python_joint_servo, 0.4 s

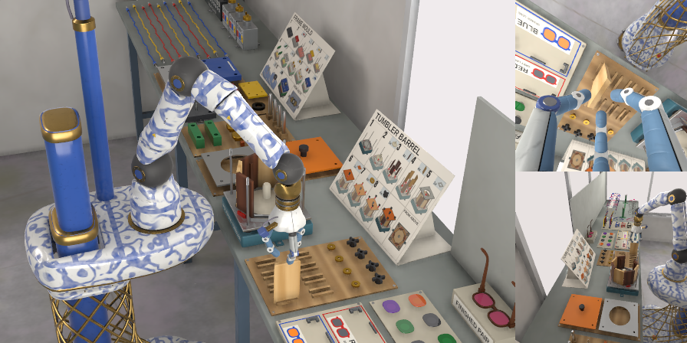R joints 55 19 5 109 -2 51 -139, 328 -327 155, 1 0 -100, 1 100 0, 34, tips 0 -25 146, 21 12 146, -21 13 146. Torso joints 540. Base. Camera -224 -1748 1349, 27 80 -53, 95 -32 0
arm.servo_j([0.967, 0.339, 0.094, 1.905, -0.035, 0.895, -2.418])
arm.gripper.move(0.034)
arm.move_thumb(0.000, -0.025, 0.146)
arm.move_index(0.021, 0.012, 0.146)
arm.move_middle(-0.021, 0.013, 0.146)
torso.move(0.540)
base.move(0.000, 0.000, 0.000)

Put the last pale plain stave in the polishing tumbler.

arm.servo_j([0.960, 0.369, 0.091, 1.919, -0.044, 0.860, -2.408])
arm.move_index(0.021, 0.013, 0.146)
arm.move_middle(-0.022, 0.013, 0.146)
